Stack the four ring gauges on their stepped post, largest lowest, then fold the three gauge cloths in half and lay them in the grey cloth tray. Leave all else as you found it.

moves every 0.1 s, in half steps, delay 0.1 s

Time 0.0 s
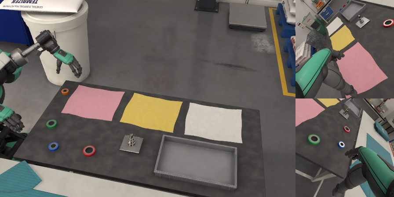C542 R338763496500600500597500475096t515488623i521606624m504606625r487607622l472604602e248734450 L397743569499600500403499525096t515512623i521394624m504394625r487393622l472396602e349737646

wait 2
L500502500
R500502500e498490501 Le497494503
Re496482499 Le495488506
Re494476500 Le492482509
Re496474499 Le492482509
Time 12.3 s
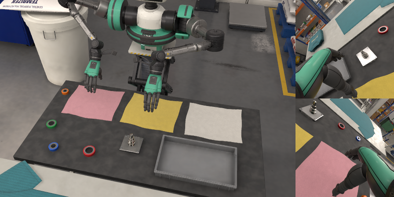C542 R432763572500600499477499403096t515488623i521606624m504606625r487607622l472604602e391674655 L505743515501600500523500597096t515512623i521394624m504394625r487393622l472396602e588696579

B504502500
B511506500
B520511500
B527515500
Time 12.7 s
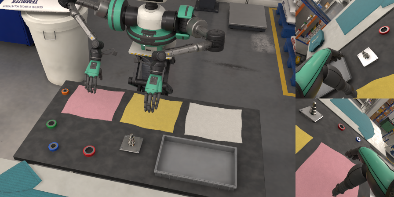C542 R432763570500600499477499403096t515488623i521606624m504606625r487607622l472604602e391674653 L506743513501600500523500597096t515512623i521394624m504394625r487393622l472396602e588696577

B532518500
B535519500
B536520500
B535519500
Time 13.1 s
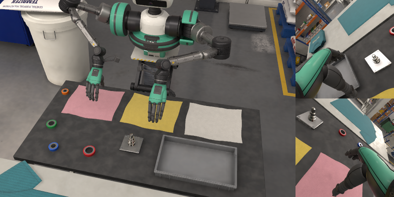C542 R437763554500600500477500403096t515488623i521606624m504606625r487607622l472604602e395674639 L511744497500600500523499597096t515512623i521394624m504394625r487393622l472396602e592696563

B532518500
B527515500
B520511500
B512507500
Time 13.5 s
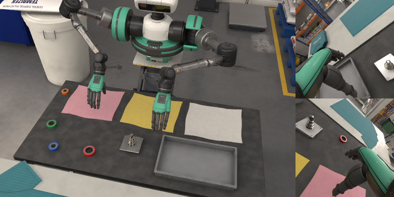C542 R441764539500600500477500403096t515488623i521606624m504606625r487607622l472604602e399674624 L515744482500600501523499597096t515512623i521394624m504394625r487393622l472396602e596696548

hold
hold
hold
hold
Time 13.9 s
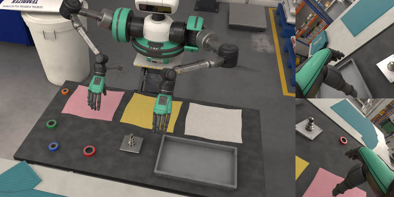C542 R441763538500600499477499403096t515488623i521606624m504606625r487607622l472604602e400674621 L515743481500600500523500597096t515512623i521394624m504394625r487393622l472396602e597696545

hold
hold
hold
hold
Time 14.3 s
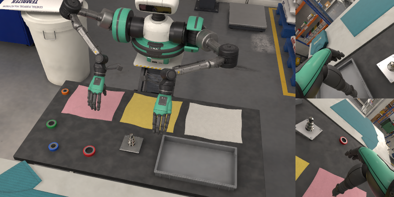C542 R441763538500600500477500403096t515488623i521606624m504606625r487607622l472604602e400674621 L515744481500600500523499597096t515512623i521394624m504394625r487393622l472396602e597696545

hold
Ri501500500r500495501
Rm501500500r500472499l501485506
Ri502500500m502500500r501441477l505454502
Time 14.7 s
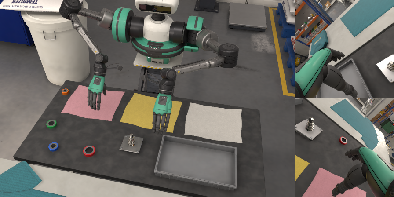C542 R441763538500600500477500403096t515488623i522605624m504606625r487602622l472604603e400674621 L515743481500600500523500597096t515512623i521394624m504394625r487393622l472396602e597696545

Rr502443452l507438477
Rr504470449l505456453
Rl502485461
Rl501501480
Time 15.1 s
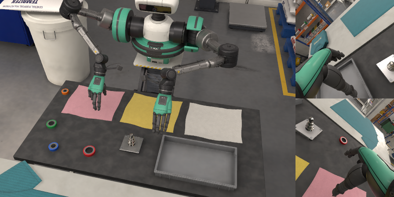C542 R441763538500600500477499403096t515488623i523606624m506606625r490540571l478537571e400674621 L515743481500600500523500597096t515512623i521394624m504394625r487393622l472396602e597696545

Rl501500495
Rr500500499l501500498 L502506506
Rl500500499 L506520521
L513538538
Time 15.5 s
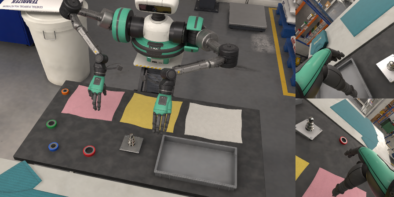C542 R441763538500600500477500403096t515488623i523606624m506606625r490540566l479539561e400674621 L515744481500600500523500597096t515512623i521394624m504394625r487393622l472396602e597696545

L518556553
L522564567
L525560578
L529548585500500500500e547512526
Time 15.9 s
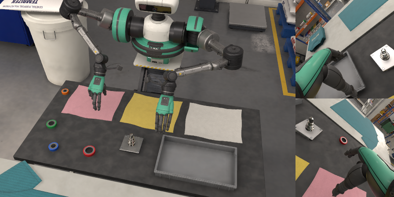C542 R441763538500600500477500403096t515488623i523606624m506606625r490540566l478539560e400674621 L519756494500600500523500597096t515512623i521394624m504394625r487393622l472396602e604700547

L530528589e546502528
L527514586
L522504567
L515502544
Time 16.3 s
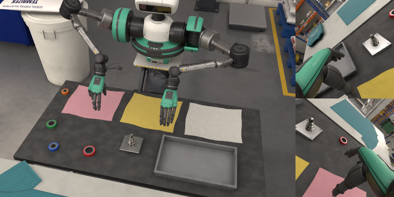C542 R441763538500600500477499403096t515488623i523606624m506606625r490540566l478539560e400674621 L525761511500600499523501597096t515512623i521394624m504394625r487393622l472396602e614702553

L506498519
L500500506
hold
L500500500
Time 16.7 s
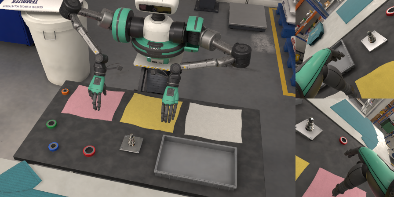C542 R441763538500600500477500403096t515488623i523606624m506606625r490540566l478539560e400674621 L526761515500600500523500597096t515512623i521394624m504394625r487393622l472396602e616703555

hold
R494496500
R482492497498504501500
R469486492496508501500
R455480488495510504500
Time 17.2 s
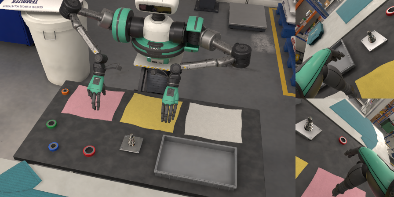C542 R440763538500600499476499403096t515488623i523606624m506606625r490540566l478539560e400674622 L526761515500600500523500597096t515512623i521394624m504394625r487393622l472396602e616703555

R440474488495512504500
R429472492492514502500
R419468492492516502500
R413468496492516502500
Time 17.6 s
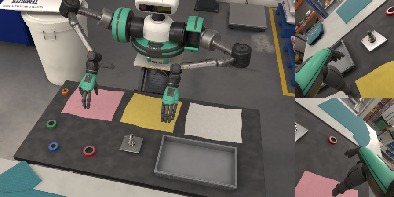C542 R430758536498600496469495405096t515488623i523606624m506606625r490540566l478539560e397676629 L526761515500600500523500597096t515512623i521394624m504394625r487393622l472396602e616703555

R408470500492518500500
R407474504493518498500
R410480505494516495500e484554551
R418488505494514493500e484564546
